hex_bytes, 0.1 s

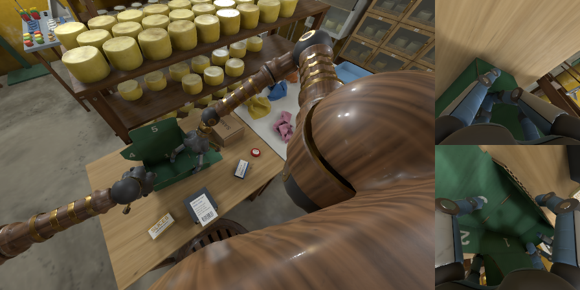R -155 753 409, -45 86 -24, -76 -52 -40, 147, tips 0 -81 178, 87 0 179, 0 85 179, -89 -1 178. L -352 738 287, -24 85 47, -87 3 -49, 0, tips 0 -31 153, 32 -4 190, 14 -31 187, -49 -11 192. Base. Camera 814, 0 84 55, 100 0 0

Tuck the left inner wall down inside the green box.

8008008008008008003778008008008008008008008008008008008007EC7F67F483B6EB8ACFFF80081F7F480D7F48007EB7E480E82C80C800800800800
